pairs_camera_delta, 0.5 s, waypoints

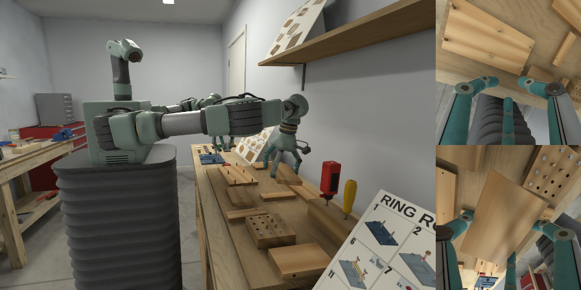R 223 96 790, -14 94 30, -99 -12 -9, 96, tips 0 -70 146, 37 29 147, -41 31 147. L 34 14 1090, 24 97 9, 88 -17 -44, 40, tips 0 28 146, 24 -14 146, -24 -14 146. Base. Camera 462, -1 -97 -22

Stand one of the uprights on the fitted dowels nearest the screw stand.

R: position x=-79 y=-60 z=+63 rotation rx=+7.4 ry=+12.3 rz=+33.8 grip=-15 thumb thumb_x=+0 thumb_y=+27 thumb_z=+1 index index_x=-6 index_y=-17 index_z=-2 middle middle_x=+9 middle_y=-22 middle_z=-2 | L: position x=-3 y=-54 z=-121 rotation rx=-4.4 ry=+9.6 rz=-8.7 grip=-1 index index_x=+1 index_y=+0 index_z=+0 middle middle_x=-1 middle_y=+0 middle_z=+0 | base forward=+0 left=+0 turn_left=+0.0
